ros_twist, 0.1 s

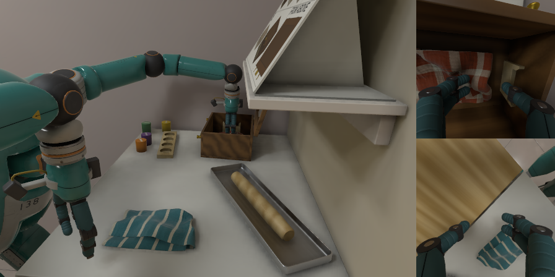R 379 -196 934, 0 0 -100, -76 65 0, 56, tips 0 -37 145, 12 36 147, -12 35 146. L 566 575 870, 1 20 -98, -2 98 20, 55, tips 0 37 145, 12 -36 146, -12 -35 146. Base. Camera 648 -545 1269, -15 92 -37, 99 17 2

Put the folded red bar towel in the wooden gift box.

right_twist: {linear: {x: 0.000, y: 0.000, z: 0.000}, angular: {x: 0.00, y: 0.00, z: 0.00}}
right_gripper: {position: 0.056}
right_thumb: {thumb_x: 0.000, thumb_y: 0.000, thumb_z: 0.000}
right_index: {index_x: 0.000, index_y: 0.000, index_z: 0.000}
right_middle: {middle_x: 0.000, middle_y: 0.000, middle_z: 0.000}
left_twist: {linear: {x: -0.011, y: -0.008, z: 0.120}, angular: {x: 0.03, y: 0.05, z: 0.08}}
left_gripper: {position: 0.058}
left_thumb: {thumb_x: 0.000, thumb_y: 0.000, thumb_z: 0.000}
left_index: {index_x: 0.000, index_y: 0.000, index_z: 0.000}
left_middle: {middle_x: 0.000, middle_y: 0.000, middle_z: 0.000}
cmd_vel: {linear: {x: 0.000, y: 0.000}, angular: {z: 0.00}}
